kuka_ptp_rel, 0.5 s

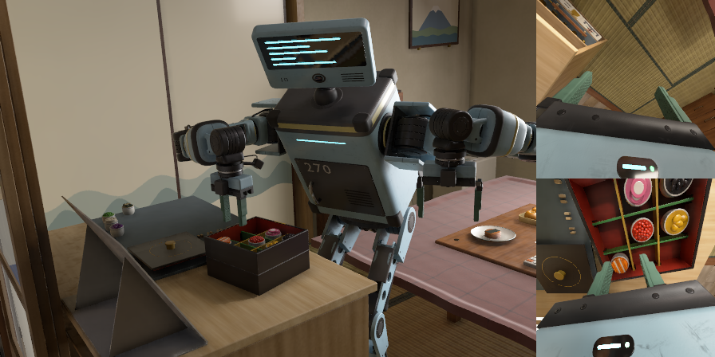R joints 121 17 -79 86 -91 101 -104, 538 -49 154, -1 0 -100, 11 99 0, 49. L joints 148 92 -98 125 -80 105 -132, 355 446 188, 0 0 -100, -25 97 0, 110. Torso joints 334. Base. Camera 1525 824 613, -77 -59 -26, -59 80 -6

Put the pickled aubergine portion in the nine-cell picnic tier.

R: PTP_REL {A1 -0.47, A2 3.47, A3 0.26, A4 2.62, A5 0.05, A6 0.09, A7 1.51}
R: GRIP(55.7)
SET_base({forward 0.3, left -0.1, turn_left -0.02})
